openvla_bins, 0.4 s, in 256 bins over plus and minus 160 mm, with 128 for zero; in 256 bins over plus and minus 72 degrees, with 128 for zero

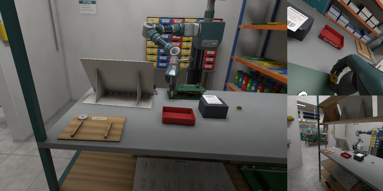R 189 -56 1096, -3 92 40, -31 37 -88, 19, tips 14 30 124, 24 63 125, 6 66 125, -11 43 56, -22 42 51. Base. Camera 455, 2 -92 -39

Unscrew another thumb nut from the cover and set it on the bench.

128 128 128 128 93 114 12 127 119 130 128 132 129 128 132 130 128 128 128 128 128 128 128 128 128
